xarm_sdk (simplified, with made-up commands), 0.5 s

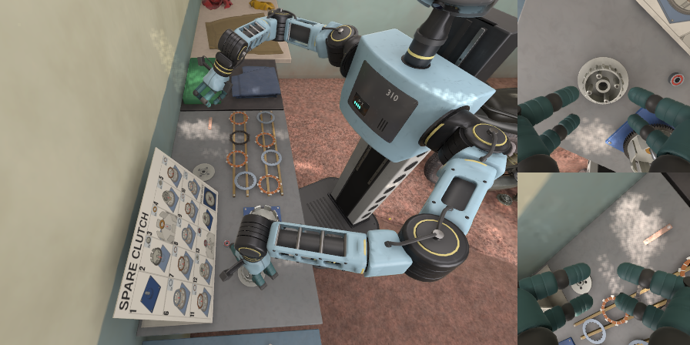R 512 -347 893, 46 -11 -88, -77 -54 -34, 24, tips 19 -20 109, 19 20 109, -19 19 109, -19 -19 109. L 571 190 763, 0 0 -100, 26 -97 0, 48, tips 19 31 116, 19 -32 118, -19 -35 120, -19 36 121. Base. Camera 653 348 1450, -27 -52 -81, -91 42 4
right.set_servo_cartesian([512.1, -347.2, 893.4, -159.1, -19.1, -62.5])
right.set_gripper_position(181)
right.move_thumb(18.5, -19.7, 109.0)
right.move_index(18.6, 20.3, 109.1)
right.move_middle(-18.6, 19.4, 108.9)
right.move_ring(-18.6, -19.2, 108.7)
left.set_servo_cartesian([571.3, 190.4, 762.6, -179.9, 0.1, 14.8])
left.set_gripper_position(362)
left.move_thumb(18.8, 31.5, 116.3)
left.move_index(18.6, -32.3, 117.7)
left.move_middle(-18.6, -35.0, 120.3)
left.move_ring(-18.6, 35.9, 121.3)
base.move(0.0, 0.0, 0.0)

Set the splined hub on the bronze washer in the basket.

right.set_servo_cartesian([512.0, -347.2, 893.4, -159.1, -19.1, -62.5])
right.set_gripper_position(180)
right.move_thumb(18.5, -20.0, 109.0)
right.move_index(18.6, 20.0, 109.0)
right.move_middle(-18.6, 19.2, 108.7)
right.move_ring(-18.6, -19.3, 108.6)
left.set_servo_cartesian([574.3, 190.6, 755.9, -180.0, 0.3, 9.1])
left.set_gripper_position(310)
left.move_thumb(18.7, 28.6, 112.9)
left.move_index(18.6, -27.8, 113.1)
left.move_middle(-18.6, -28.4, 113.9)
left.move_ring(-18.6, 29.2, 114.6)
base.move(0.1, 0.1, 0.0)
